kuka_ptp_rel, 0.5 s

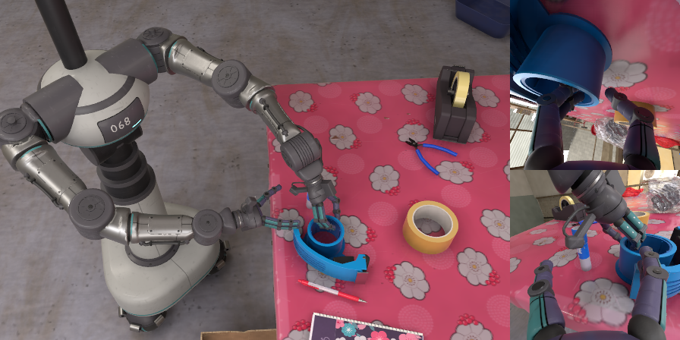R joints 73 5 93 52 0 -16 -15, 489 119 67, 44 89 -9, 90 -44 -2, 83, tips 0 -50 96, 8 49 97, -8 49 97. L joints 96 12 61 31 -73 -47 -59, 577 168 46, 58 -3 -81, -13 98 -13, 20, tips 0 16 96, 8 -15 97, -8 -15 97. Torso joints 173. Camera 860 -310 896, -46 43 -78, 72 69 -4

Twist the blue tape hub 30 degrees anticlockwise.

L: PTP_REL {A1 -0.04, A2 -0.06, A3 0.04, A4 -0.15, A5 0.04, A6 -0.05, A7 -0.11}
L: GRIP(4.7)
L: SET_thumb({thumb_x 0.0, thumb_y -8.3, thumb_z -0.3})
L: SET_index({index_x 0.0, index_y 8.4, index_z 0.1})
L: SET_middle({middle_x 0.0, middle_y 8.4, middle_z 0.1})
